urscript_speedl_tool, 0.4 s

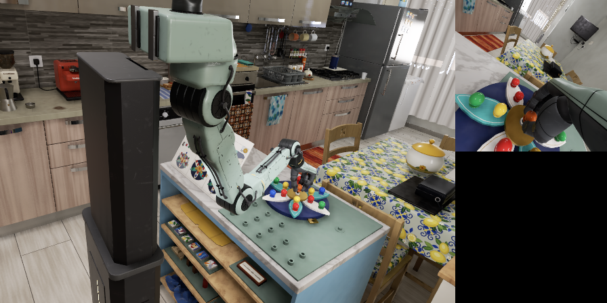R 397 730 1242, 4 100 2, 84 -5 54, 12, tips 20 39 148, 31 70 150, 8 70 150, -14 51 67. Base. Camera 812, 5 43 90, 99 -11 0

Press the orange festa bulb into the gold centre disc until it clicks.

speedl(in_tool([0.000, 0.000, 0.016, 0.00, 0.00, 0.00]), a=5)
rq_move(254)
set_thumb([0.000, 0.000, 0.000])
set_index([0.000, 0.000, 0.000])
set_middle([0.000, 0.000, 0.000])
set_ring([0.000, 0.000, 0.000])
set_base([0.000, 0.000, 0.000])
